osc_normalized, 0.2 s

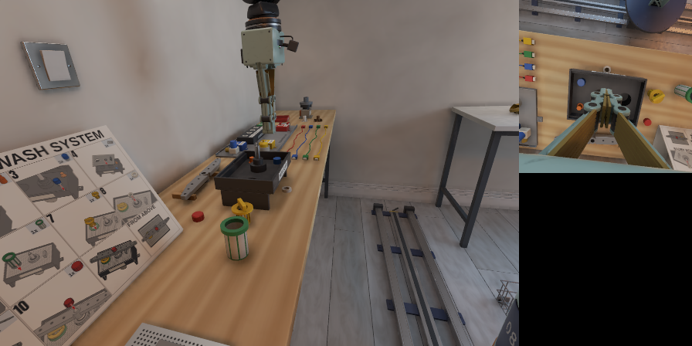R 631 -332 1004, 0 0 -100, 0 100 0, 0. Base. Camera 426 360 1162, 31 -87 -39, -95 -30 -7

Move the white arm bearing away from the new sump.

[0.000, 0.000, 0.000, 0.000, 0.000, 0.000, 1.00, 0.000, 0.241, -0.001]
